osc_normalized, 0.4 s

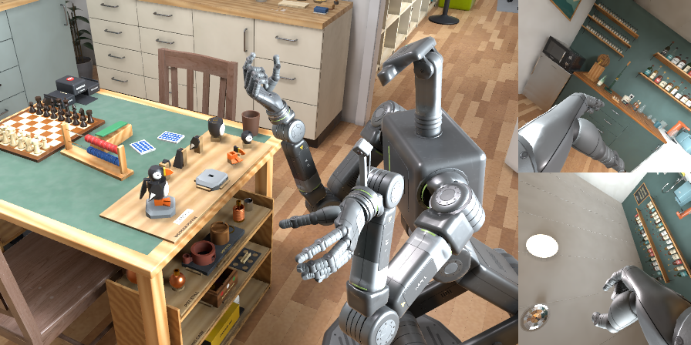R 458 -151 823, -16 6 99, 98 9 15, 29, tips 15 17 125, 15 77 125, 6 44 74, -10 40 66, -21 39 60. L 482 457 728, 97 10 -22, 8 -99 -13, 96, tips 15 12 123, 21 -106 124, 4 -106 125, -13 -107 122, -28 -104 102. Base. Camera 627 1133 1295, -11 -84 -53, -99 12 1

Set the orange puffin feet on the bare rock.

[0.021, -0.250, -0.094, 0.406, -0.290, 0.255, 0.39, 0.000, 0.000, 0.000, 0.000, 0.000, 0.000, 0.000, 0.000, 0.000, 0.000, 0.000, 0.000, 0.000, 0.000, 0.000, 0.000, 0.000, 0.000, 0.000, 0.000, 0.000, -1.00, 0.000, 0.000, 0.000, 0.000, 0.000, 0.000, 0.000, 0.000, 0.000, 0.000, 0.000, 0.000, 0.000, 0.000, 0.000, 0.000, 0.000, 0.000]
